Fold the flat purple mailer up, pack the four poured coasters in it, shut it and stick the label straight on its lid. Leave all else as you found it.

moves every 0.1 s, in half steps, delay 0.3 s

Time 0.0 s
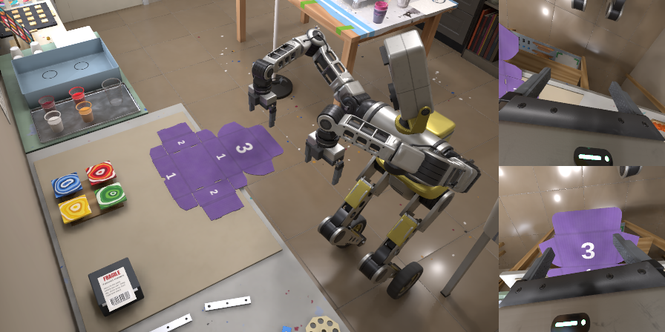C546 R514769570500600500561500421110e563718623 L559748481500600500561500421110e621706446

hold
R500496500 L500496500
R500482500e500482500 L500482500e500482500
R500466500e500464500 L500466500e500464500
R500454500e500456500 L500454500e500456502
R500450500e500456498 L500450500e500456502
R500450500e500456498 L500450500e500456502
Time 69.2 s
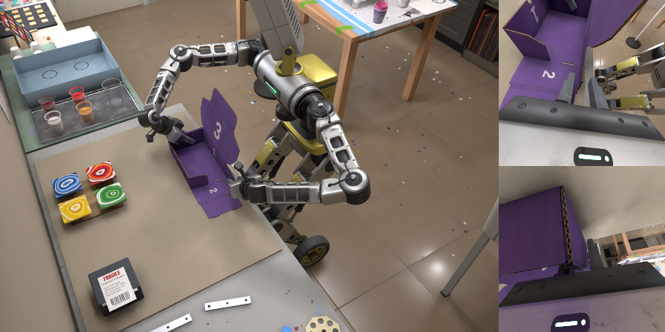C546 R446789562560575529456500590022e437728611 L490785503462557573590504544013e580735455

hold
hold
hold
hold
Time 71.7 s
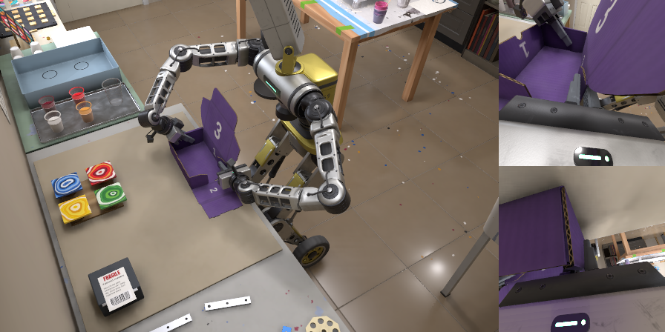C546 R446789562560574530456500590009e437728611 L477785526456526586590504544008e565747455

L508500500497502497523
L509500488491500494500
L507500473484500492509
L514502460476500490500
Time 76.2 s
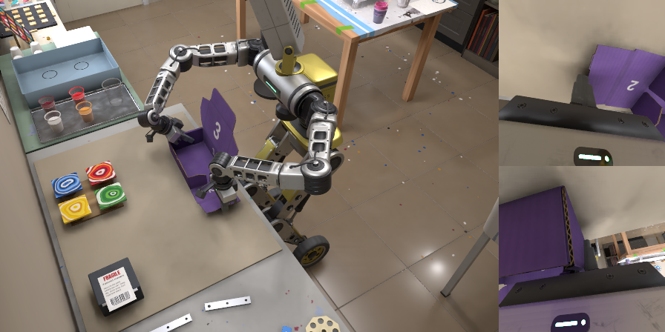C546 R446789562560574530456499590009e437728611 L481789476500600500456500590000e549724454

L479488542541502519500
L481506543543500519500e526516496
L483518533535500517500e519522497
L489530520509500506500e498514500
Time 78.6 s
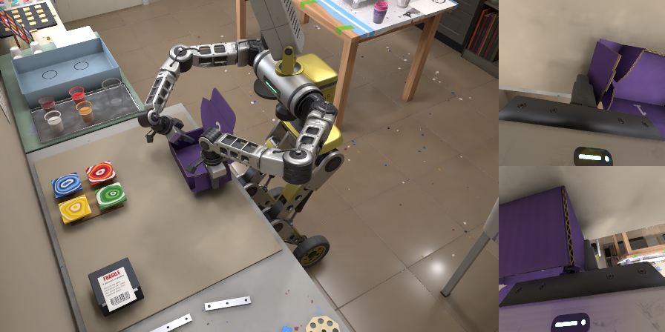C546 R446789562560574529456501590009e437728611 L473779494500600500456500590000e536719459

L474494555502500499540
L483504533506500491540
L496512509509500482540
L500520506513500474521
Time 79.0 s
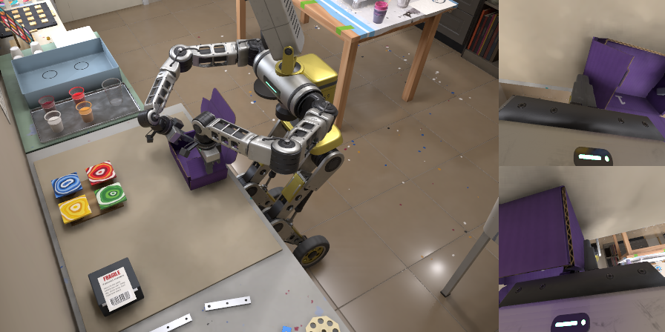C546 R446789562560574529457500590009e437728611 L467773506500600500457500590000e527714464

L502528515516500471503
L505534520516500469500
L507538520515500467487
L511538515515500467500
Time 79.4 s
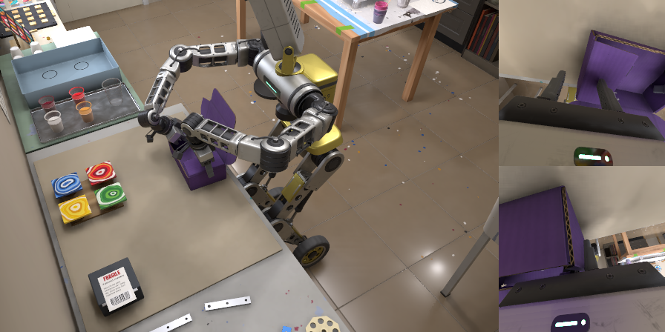C546 R446789562560574529457500590009e437728611 L466776509515599507456500590060e520716468

L514536510517502467487
L519532505517502467500
L522526502515500467486
L523514500511500472500
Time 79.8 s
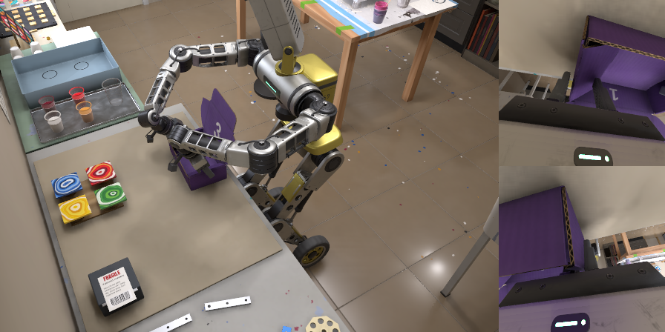C546 R446789562560574529456500590009e437728611 L467783513538590519456500590032e512723473

L524508502510500478490
L523504498506500485490
L518502494502502492491
L514498493501504496492
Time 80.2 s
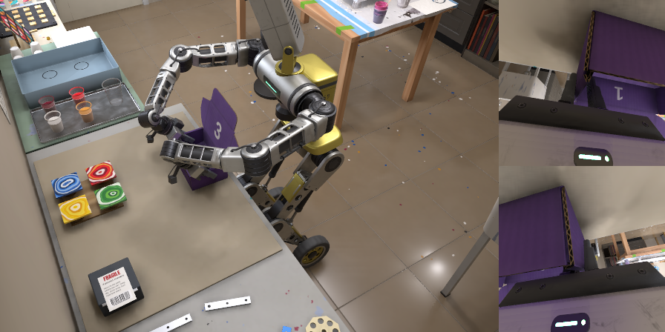C546 R447789562560574530455500589009e437728611 L470786513556578528456500590018e507730477

L512496495499504496493
L509498496497504495493
L507500496499504496493
L507502496
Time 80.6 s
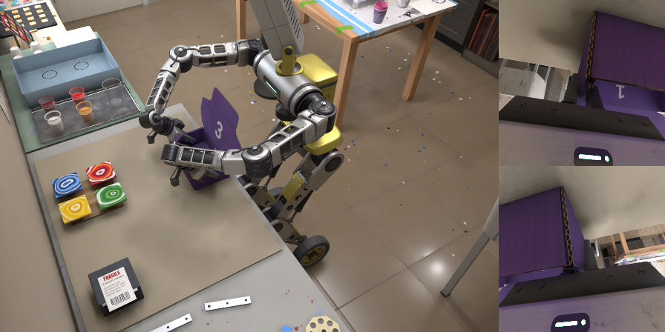C546 R447789562560574531454500589009e437728610 L472785513558575531455498589014e508731476

hold
R494502500
hold
hold
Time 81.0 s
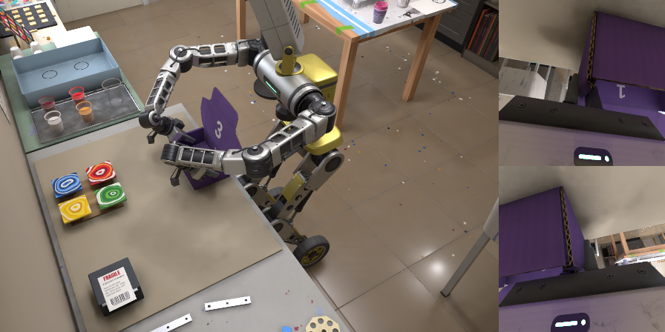C546 R447789562560574531454501589009e437728610 L472785513559575531455498589012e508731476

hold
hold
hold
hold
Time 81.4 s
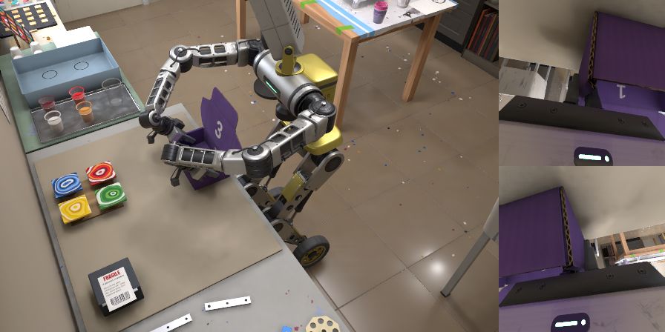C546 R447789562560574531454501589009e437728610 L472785513559575531455499589011e508731476

hold
hold
hold
hold
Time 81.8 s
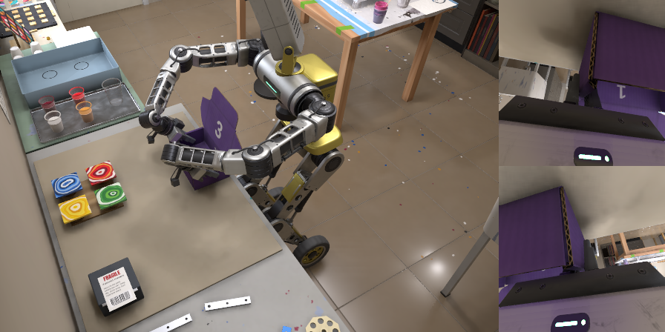C546 R447789562560574531454501589009e437728610 L473785513559575531455499589010e508731476

L506502500499504498500
hold
L504500499499504498495
hold
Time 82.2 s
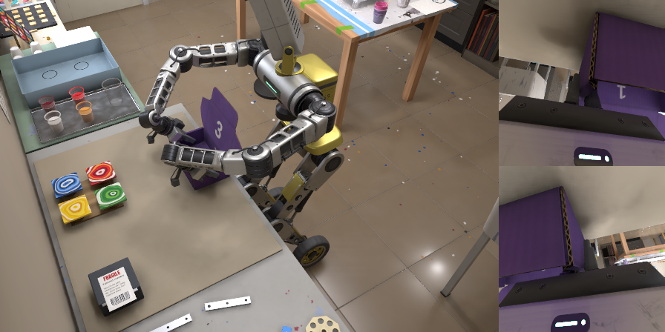C546 R447789562560574531454501589009e437728610 L473785513559575531455499589010e508731476

hold
L506502500
hold
hold
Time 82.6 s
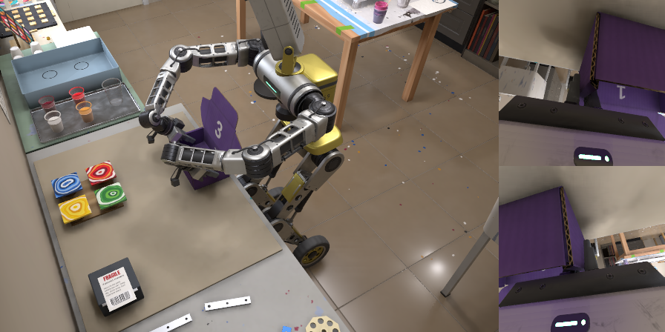C546 R447789562560574530454501589009e437728611 L472785513559575530454500589009e508731476

hold
hold
L501500502501500496508
L497502505501496496500
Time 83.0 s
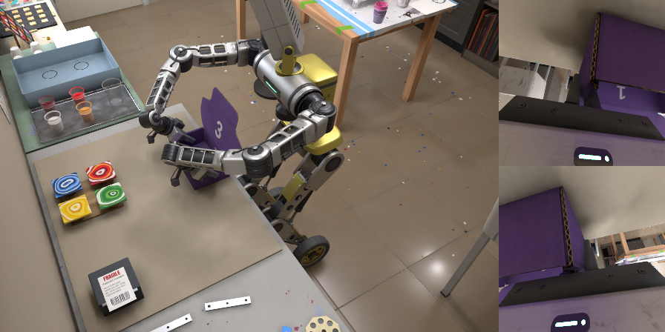C546 R447789562560574531454500589009e437728611 L473785513559575530454500589009e508731476

L497504503500498498508
L500506502
L501512502
L501518502
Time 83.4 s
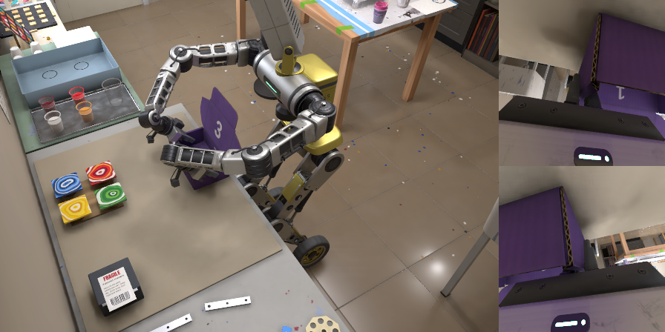C546 R447789562560574531454500589009e437728611 L472785513559574531453500588009e508731476

L501524502
L501530502500498500508
L501532502
L501530502500500502508
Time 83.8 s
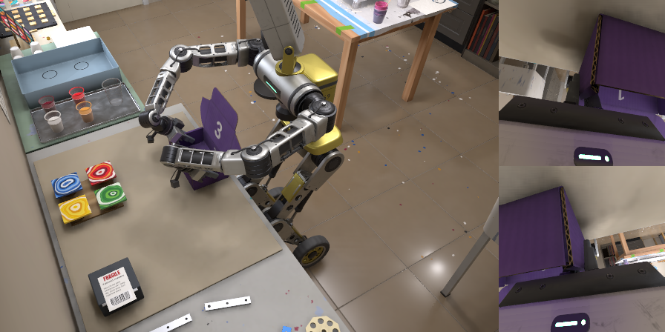C546 R447789562559574531454499589009e437728610 L472787513559574531453500588010e507732477

L501534502
L501534502502498499500
L503534503
L503536503
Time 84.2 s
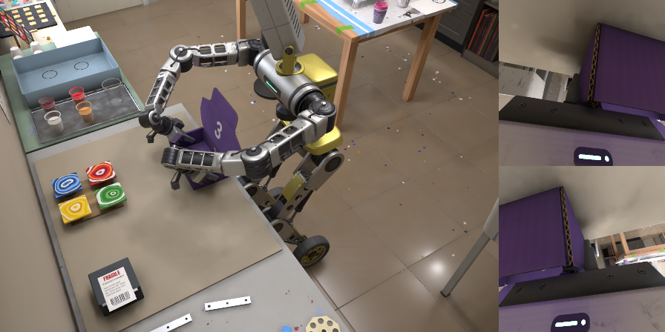C546 R447789562559574531454500589009e437728610 L472790513558576530453500588011e507733477

L505536503504498493508
hold
L505536503
hold
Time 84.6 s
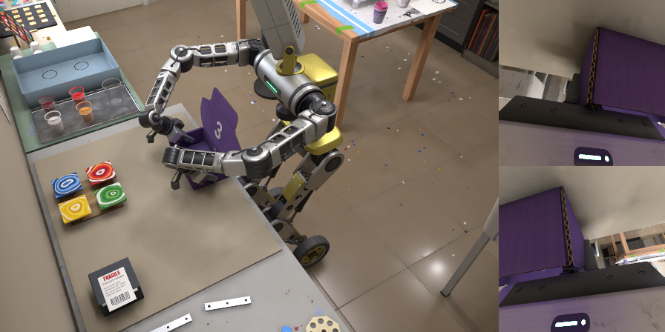C546 R447789562559574531454500589009e437728610 L471790513556577530453500588011e508733476

hold
hold
L507534504
hold
hold
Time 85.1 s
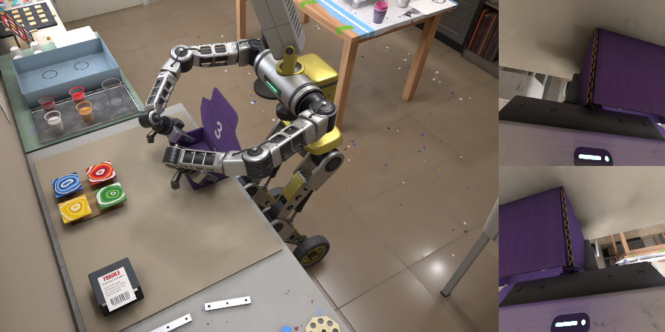C546 R447789562559574531454500589009e437729610 L471791513555578529453500588011e508733476

hold
hold
L507534504507498487510
L507534504507498487503
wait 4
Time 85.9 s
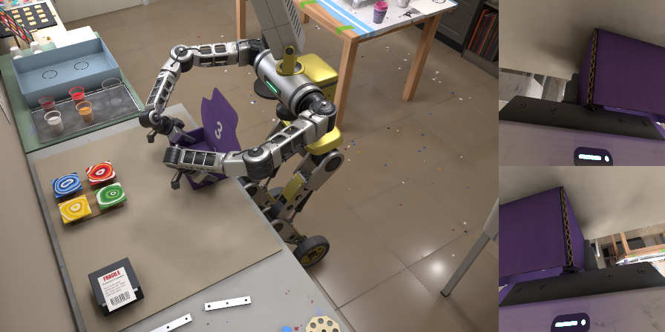C546 R447789562559574531455500589009e437729610 L471791513554579530453499588014e508733476

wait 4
L508522500504500484507
L506510500
L506498500
L508488500
L514482503
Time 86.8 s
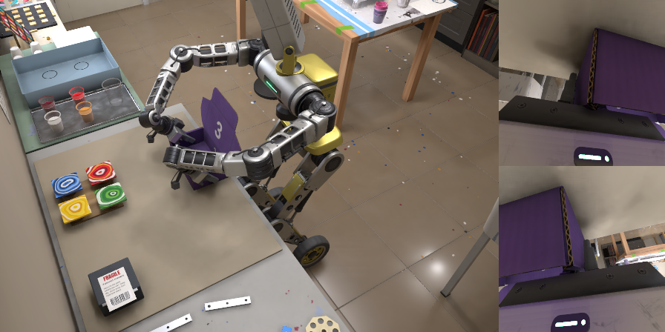C546 R447789562560574531455500589009e437729610 L471791513554578530452499588021e508733476

L518482509504500493496e503486495
L520486509e508486492
L519492507500500498482e511494490
L512496503
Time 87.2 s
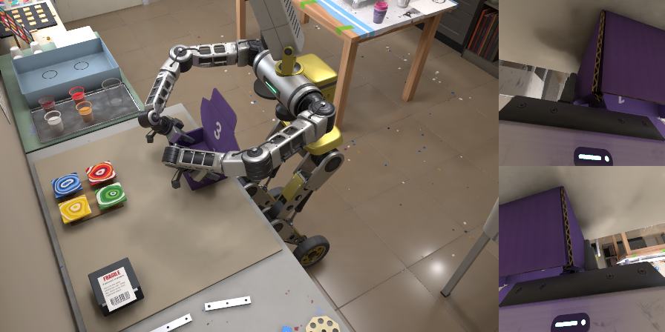C546 R446789562560574529456500590009e437728611 L473788514558575532452500588020e508733476

L504496501
L500496500
L500494500
hold
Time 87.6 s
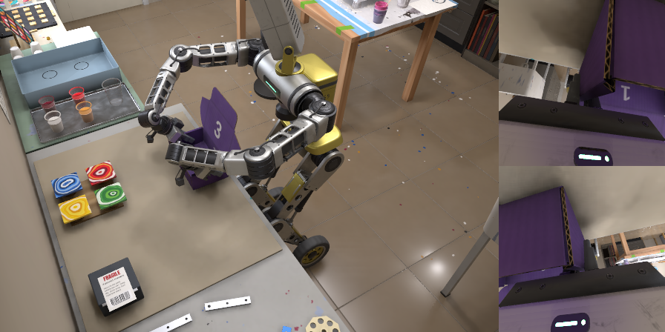C546 R447789562560574530454500589009e437728611 L476786515559574531453501588008e510731474

hold
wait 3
L498500500503498503508
L498500500503496503500
L500502500
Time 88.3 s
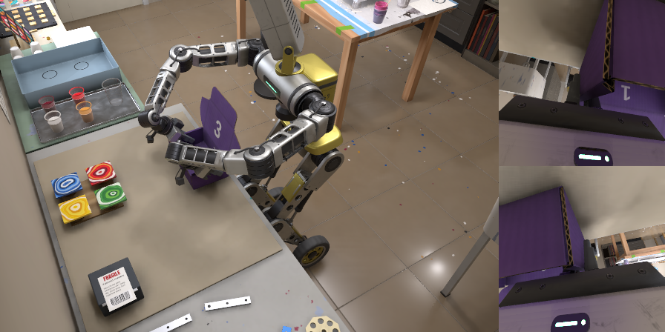C546 R447789562560574530454501589009e437728611 L476785515560574530453502588008e510730474

L500506500502498500508
L500512500
L500516500
L502520500
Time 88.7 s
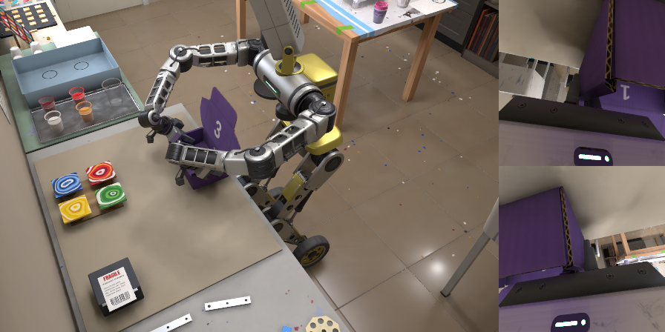C546 R447789562560574530455501589009e437728611 L476785515559574531453501588009e510730474

L502526500
L502530500
L502530500
L502532500
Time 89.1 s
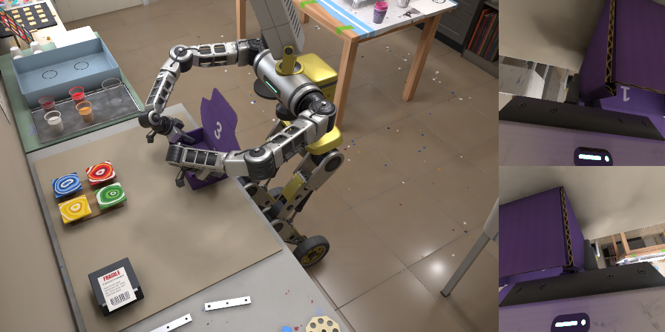C546 R447789562560574530455500589009e437728610 L476788515559574532453500588010e510731474

L502534500
L504532501
L503534503
L505534503
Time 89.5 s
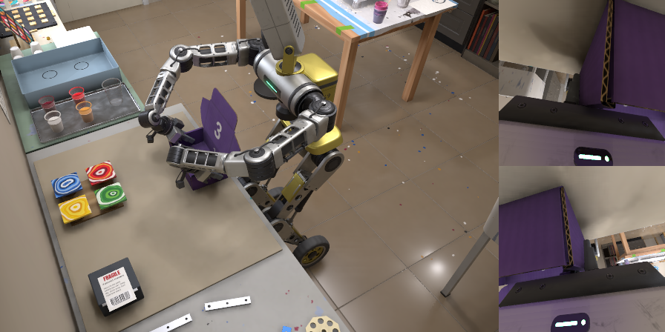C546 R447789562560574530455500589009e437728610 L476790515558576530454500589010e510732474

L505534503
hold
L505534503
hold
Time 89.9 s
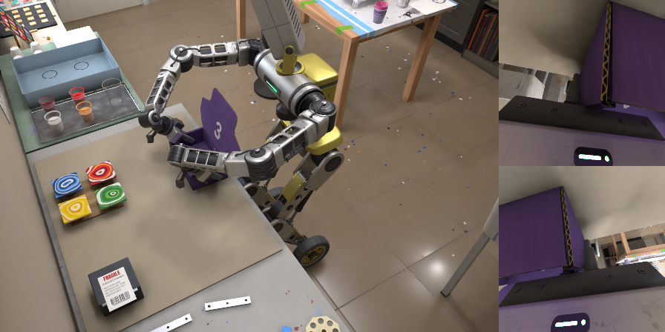C546 R447789562560574530455500589009e437728610 L475791515556578529454500589010e510732474

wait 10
L507534504507496489510
L507534504507496489504
L508532502505496487497
hold
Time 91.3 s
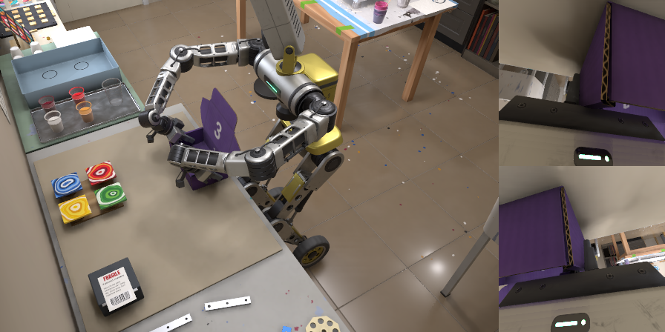C546 R447789562560574530455500589009e437728610 L475791515555578529454500589010e510732474

hold
L510532501506498485497
hold
hold
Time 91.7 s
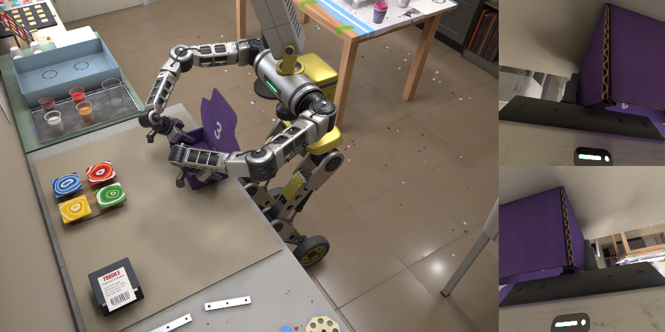C546 R447789562560574530455500589009e437728610 L475791515554579530452499588017e511732473

hold
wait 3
L510520501506498483508
R497502497 L509508498506498485521
R491500487 L501496490503498488500
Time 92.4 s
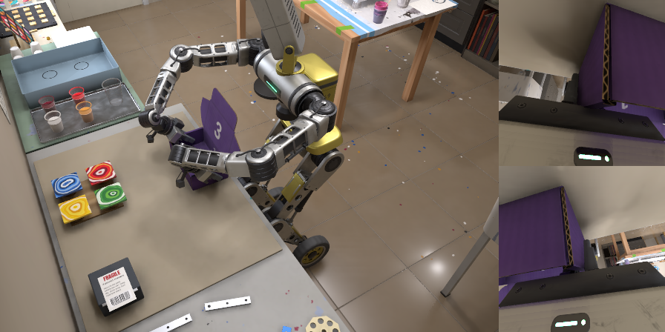C546 R447789562560574530455500589009e437728610 L475791515553579530452499588014e511732473

R482502475498500501500 L488486476501496496503
R471502460497498505500 L471474460497494505500
R467502452496496507500 L460464448493494513500
R465504450496494507500 L456464445490494514500
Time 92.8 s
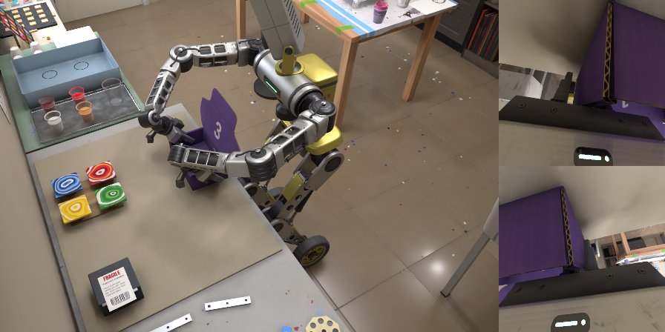C546 R447789562560574530455500589009e437729610 L475791515555578530452499588035e510732474

R467506452496494507500 L460466448490494514506
R474506464496496507500 L471464462493496513500
R483506477497498505500 L478464474493498511506
R490508489497498503500 L473458477486498523500
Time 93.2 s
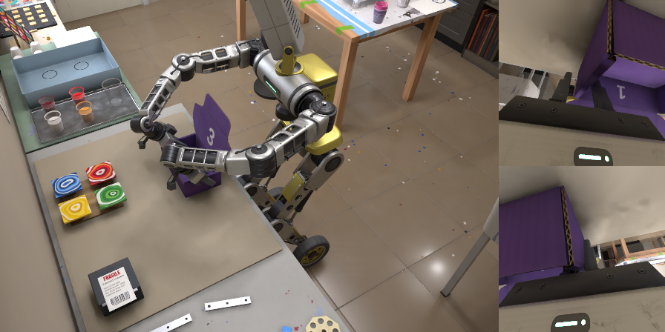C546 R440789553557576530453500588009e441731597 L468784505548583529448500586038e511727473

R497508495497498503526 L465450475476500537500
R499504498 L470450472470500544500
R496494499497500505530 L478460472470500544500
R487458495489500520500 L488466474473500543500
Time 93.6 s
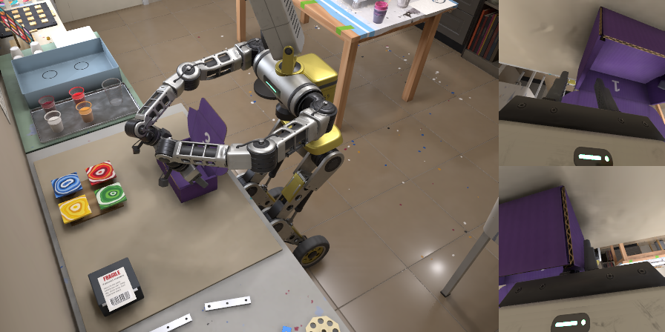C546 R436789546555577531450500587009e446733587 L460775497535591523446500584050e512721473

R480426489480500536540 L492470475476500539500
R472418503476506545540 L492470475476500539500e551472480
R469428531477514548524 L492470473473500541500
R472444563483520543500 L494466474473500543500
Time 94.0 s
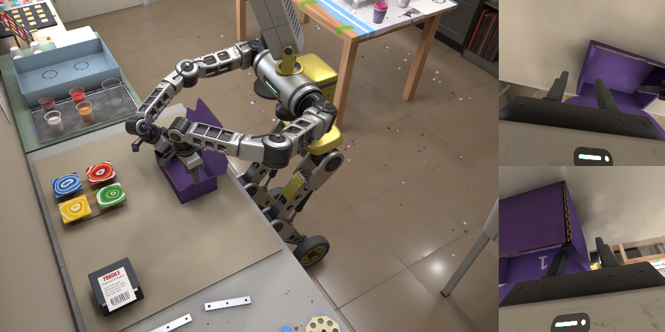C546 R435787546552580530450500587050e444728591 L455766491507600504446500584050e522712467

R479466592490526532500e497446631 L495464472472500544500
R482484609496530526500 L495464472472500544500
R483490615496532524500 L494462474470500544500
R485490616496532522500 L497460472470500544500
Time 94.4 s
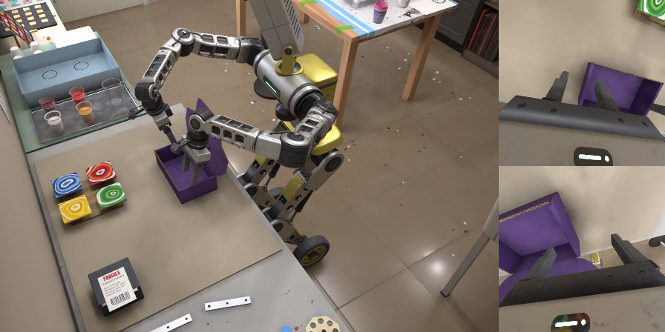C546 R429770550522597512457498590104e439709615 L454759485476596484446500584050e534707463

R485488614498530522500 L497458472470500544500
R483490613498530522500 L496456474472500544500
R482490617498532522500 L498456475472500544500
R482488617498532522500e554530605 L499466481477500535500e520512493
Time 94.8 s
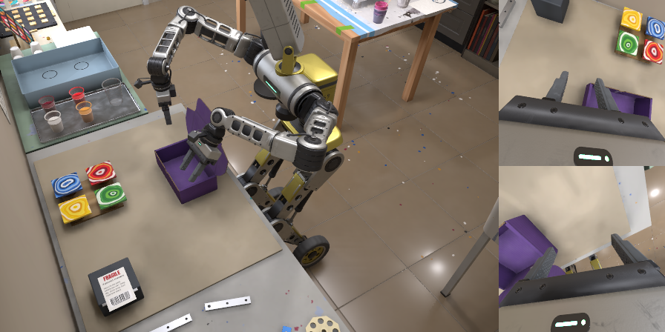C546 R424766577501600504483496598104e443704644 L453749479442573463446500584050e545707459

R483486615498532522500e560540598
R487490590498526516500 L499496498497500503500
R493498544500512508500
hold
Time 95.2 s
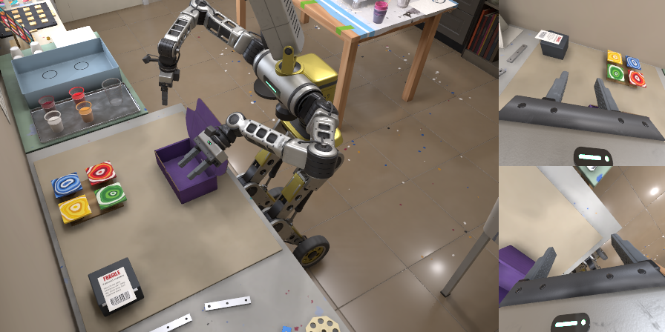C546 R420763602483599503508498600104e453709669 L452740474424543451446500584050e551710456

hold
hold
hold
hold
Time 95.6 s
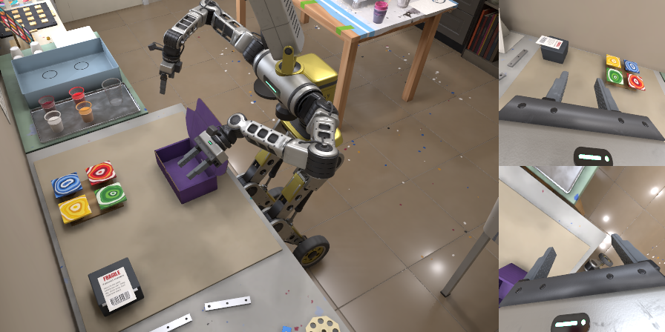C546 R419762614476597504519501598104e459715678 L452739473423541451446500584050e551710456

B500500501
B500500508
B502500522
R500500498 B504500539
L500502498 B506500552
R500500498 L502500499 B507500561
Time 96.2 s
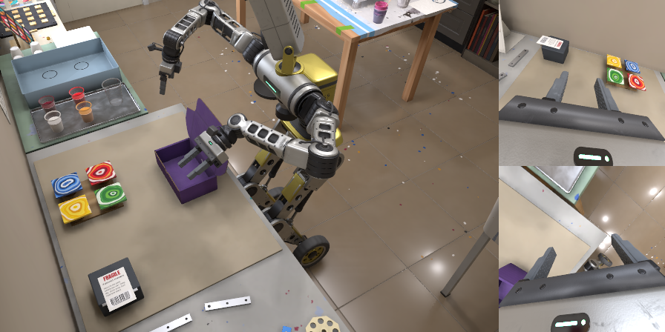C546 R418762613476597504518500598104e458715677 L453739472424541450445500584050e553710456

R500500498 L502500499500498500500 B508501566
B508501567
B507500564
B506500558
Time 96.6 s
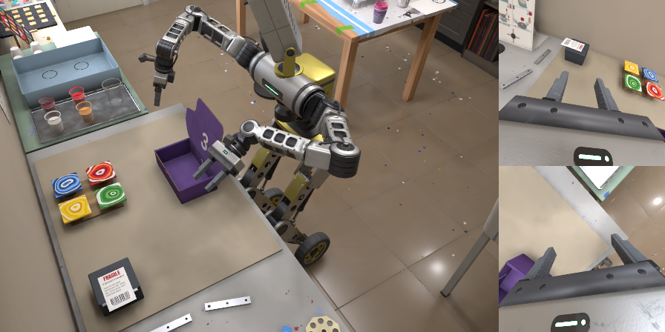C546 R413762592476597501503500600104e443715661 L469739458432541439433500575050e569710457

B505500547
B504500533
R500500502 L498500501 B502500517
R499500504 B501500505
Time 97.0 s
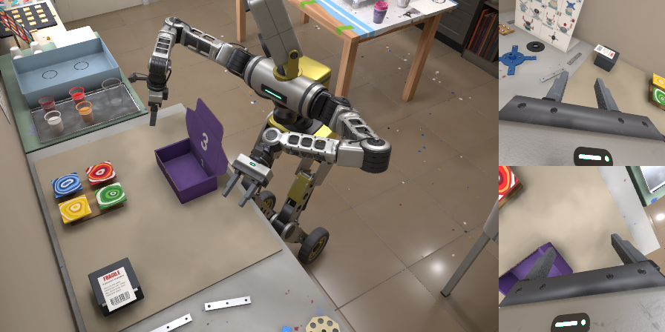C546 R411762563476597496484500599104e427715637 L492739444446541427419500559050e591710463

L498500501 B500500501
B500500502
B500500505
L500500500500502500500 B501500507
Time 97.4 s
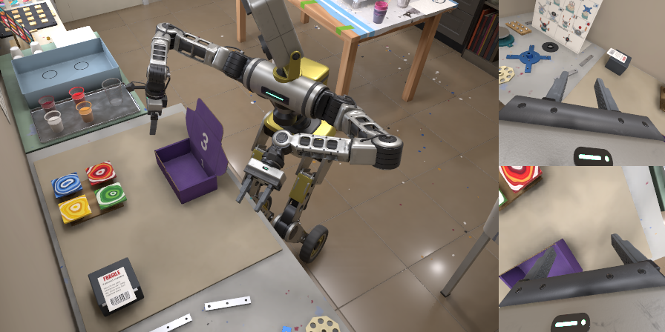C546 R412762554476597494477500597104e422715629 L500739440451541423416500554050e597710465

B501500508
B501500510
B501500511
B502500512
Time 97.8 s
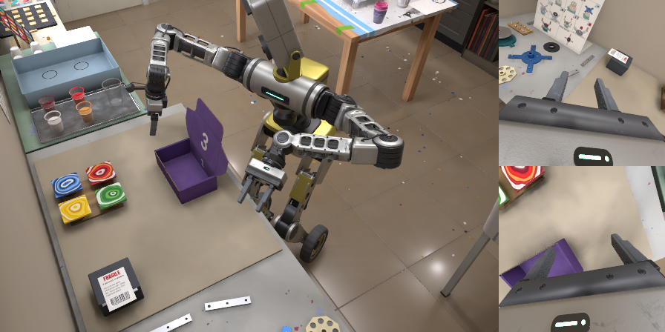C546 R412762552476597494476500597104e422715627 L502739439452541423415500553050e599710466

B502500513
B502500514
B502500515
B502500516
